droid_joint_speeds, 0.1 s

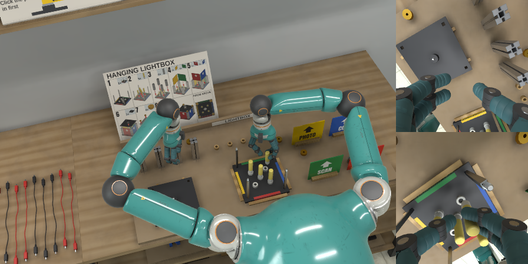R joints 125 44 -73 100 -71 97 25, 435 -13 123, -12 -5 -99, -49 -86 10, 13, tips 0 -16 145, 12 7 143, -12 22 146. L joints 145 92 -96 109 -65 97 16, 456 303 207, 0 0 -100, 87 -50 0, 28, tips 0 23 145, 12 -22 147, -12 -22 147. Torso joints 361. Base. Camera -558 350 1549, 63 -8 -77, -22 -97 -8

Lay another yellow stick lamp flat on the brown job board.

[0.26, 0.02, -0.03, -0.56, 0.06, 0.16, -0.02, 0.65, 0.000, 0.000, 0.000, 0.000, 0.056, -0.002, 0.000, 0.021, -0.005, -0.02, -0.01, -0.01, 0.00, -0.01, -0.02, 0.00, 0.77, 0.000, 0.000, 0.000, 0.000, 0.000, 0.000, 0.000, 0.000, 0.000, 0.006, 0.000, 0.000, 0.00]
